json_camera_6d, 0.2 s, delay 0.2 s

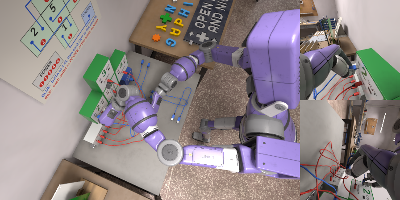R -47 59 980, -85 30 43, 12 91 -40, 3, tips 15 34 124, 16 59 126, 7 45 63, -10 43 56. L -237 86 868, -49 18 85, 37 -85 39, 4, tips 16 -32 124, 16 -57 126, 7 -45 63, -10 -43 55. Base. Camera 1094, -1 -36 -93
{"right": {"position": [-0.047, 0.059, 0.980], "rotation": [0.511, 0.293, 0.808, 0.117, 0.908, -0.402], "gripper": 0.003, "thumb": [0.015, 0.034, 0.124], "index": [0.016, 0.059, 0.126], "middle": [0.007, 0.045, 0.063], "ring": [-0.010, 0.043, 0.056]}, "left": {"position": [-0.237, 0.086, 0.868], "rotation": [-0.790, -0.503, -0.351, 0.367, -0.846, 0.387], "gripper": 0.004, "thumb": [0.016, -0.032, 0.124], "index": [0.016, -0.057, 0.126], "middle": [0.007, -0.045, 0.063], "ring": [-0.010, -0.043, 0.055]}, "base": [0.000, 0.000, 0.000]}

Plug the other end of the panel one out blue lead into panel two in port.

{"right": {"position": [-0.045, 0.061, 0.979], "rotation": [0.511, 0.293, 0.808, 0.117, 0.908, -0.403], "gripper": 0.000, "thumb": [0.016, 0.044, 0.121], "index": [0.018, 0.047, 0.122], "middle": [0.006, 0.044, 0.063], "ring": [-0.010, 0.043, 0.056]}, "left": {"position": [-0.236, 0.087, 0.868], "rotation": [-0.789, -0.504, -0.352, 0.368, -0.845, 0.387], "gripper": 0.000, "thumb": [0.019, -0.053, 0.117], "index": [0.020, -0.036, 0.116], "middle": [0.007, -0.045, 0.063], "ring": [-0.010, -0.043, 0.055]}, "base": [0.001, 0.000, 0.000]}
